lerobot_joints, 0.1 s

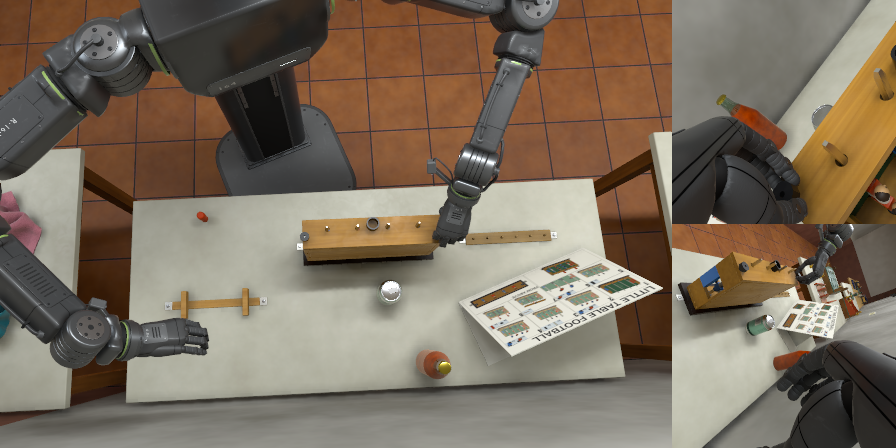R joints 86 75 -98 97 122 -50 -88, 504 -321 995, 34 -1 -94, 2 100 0, 50, tips 12 8 104, 18 70 106, 4 71 106, -11 71 102, -23 73 92. L joints 56 66 -86 106 63 -32 10, 479 245 862, -1 -1 -100, -79 61 0, 12, tips 13 -27 104, 18 -49 105, 3 -52 104, -11 -45 102, -23 -47 92. Torso joints 778. Base. Camera 597 -49 1946, -20 8 -98, 39 92 0
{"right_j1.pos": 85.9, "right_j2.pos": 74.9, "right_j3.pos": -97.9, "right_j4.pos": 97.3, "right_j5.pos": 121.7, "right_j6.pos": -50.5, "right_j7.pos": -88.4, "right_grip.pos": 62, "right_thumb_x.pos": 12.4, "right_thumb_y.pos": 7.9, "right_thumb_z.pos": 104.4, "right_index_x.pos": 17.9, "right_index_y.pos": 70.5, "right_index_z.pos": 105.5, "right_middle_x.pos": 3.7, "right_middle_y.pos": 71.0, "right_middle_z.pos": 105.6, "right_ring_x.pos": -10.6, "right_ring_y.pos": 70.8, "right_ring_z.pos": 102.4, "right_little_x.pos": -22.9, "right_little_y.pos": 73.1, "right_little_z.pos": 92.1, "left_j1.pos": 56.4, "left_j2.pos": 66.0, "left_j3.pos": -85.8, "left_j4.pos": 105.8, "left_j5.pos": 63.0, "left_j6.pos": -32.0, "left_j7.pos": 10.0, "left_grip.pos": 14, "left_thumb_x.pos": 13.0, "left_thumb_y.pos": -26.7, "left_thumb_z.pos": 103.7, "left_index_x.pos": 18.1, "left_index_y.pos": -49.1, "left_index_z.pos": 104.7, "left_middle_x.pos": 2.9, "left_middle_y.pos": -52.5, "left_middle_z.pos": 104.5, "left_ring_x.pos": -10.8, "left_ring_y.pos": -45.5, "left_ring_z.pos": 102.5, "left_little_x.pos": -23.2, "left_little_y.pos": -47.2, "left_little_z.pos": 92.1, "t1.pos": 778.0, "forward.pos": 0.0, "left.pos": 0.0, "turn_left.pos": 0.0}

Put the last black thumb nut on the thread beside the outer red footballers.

{"right_j1.pos": 86.0, "right_j2.pos": 74.8, "right_j3.pos": -97.9, "right_j4.pos": 97.1, "right_j5.pos": 121.7, "right_j6.pos": -50.5, "right_j7.pos": -88.4, "right_grip.pos": 62, "right_thumb_x.pos": 12.4, "right_thumb_y.pos": 7.9, "right_thumb_z.pos": 104.4, "right_index_x.pos": 17.8, "right_index_y.pos": 70.1, "right_index_z.pos": 105.4, "right_middle_x.pos": 3.7, "right_middle_y.pos": 71.1, "right_middle_z.pos": 105.6, "right_ring_x.pos": -10.6, "right_ring_y.pos": 70.6, "right_ring_z.pos": 102.4, "right_little_x.pos": -22.9, "right_little_y.pos": 73.0, "right_little_z.pos": 92.1, "left_j1.pos": 59.5, "left_j2.pos": 62.9, "left_j3.pos": -86.3, "left_j4.pos": 94.8, "left_j5.pos": 102.8, "left_j6.pos": -37.8, "left_j7.pos": -47.7, "left_grip.pos": 0, "left_thumb_x.pos": 13.8, "left_thumb_y.pos": -38.5, "left_thumb_z.pos": 100.0, "left_index_x.pos": 17.6, "left_index_y.pos": -42.8, "left_index_z.pos": 102.4, "left_middle_x.pos": 3.4, "left_middle_y.pos": -47.2, "left_middle_z.pos": 102.6, "left_ring_x.pos": -10.8, "left_ring_y.pos": -45.5, "left_ring_z.pos": 102.5, "left_little_x.pos": -23.1, "left_little_y.pos": -47.2, "left_little_z.pos": 92.1, "t1.pos": 777.7, "forward.pos": -0.1, "left.pos": 0.1, "turn_left.pos": 0.0}
